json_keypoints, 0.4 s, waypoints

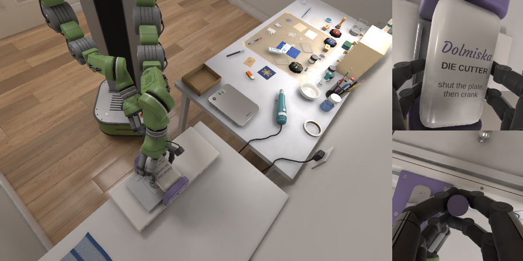R 638 251 92, 64 47 -60, -73 62 -29, 0, tips 22 -5 146, 18 5 146, -18 -7 139, -18 -15 149. L 782 280 107, 40 -1 -92, 76 -57 33, 73, tips 18 42 146, 18 -47 144, -18 -52 145, -18 31 145. Camera 1012 311 771, -50 14 -86, 4 99 14
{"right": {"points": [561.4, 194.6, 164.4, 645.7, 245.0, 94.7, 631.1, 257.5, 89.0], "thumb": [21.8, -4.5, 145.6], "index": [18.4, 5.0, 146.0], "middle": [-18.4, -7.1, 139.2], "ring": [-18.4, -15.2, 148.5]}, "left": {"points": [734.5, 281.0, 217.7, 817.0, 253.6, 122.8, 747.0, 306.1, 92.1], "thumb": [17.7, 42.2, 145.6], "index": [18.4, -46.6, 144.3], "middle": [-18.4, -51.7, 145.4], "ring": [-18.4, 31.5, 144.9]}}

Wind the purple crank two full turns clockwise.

{"right": {"points": [568.1, 193.6, 212.6, 653.6, 239.9, 141.7, 639.5, 252.9, 135.9], "thumb": [18.1, 20.6, 129.0], "index": [18.4, -31.3, 117.4], "middle": [-18.4, -29.1, 121.8], "ring": [-18.4, 32.7, 115.5]}, "left": {"points": [730.9, 290.7, 201.0, 805.8, 257.0, 104.9, 748.4, 303.7, 76.5], "thumb": [18.0, 30.6, 145.6], "index": [18.4, -16.2, 142.3], "middle": [-18.4, -17.8, 143.2], "ring": [-18.4, 14.0, 141.9]}}
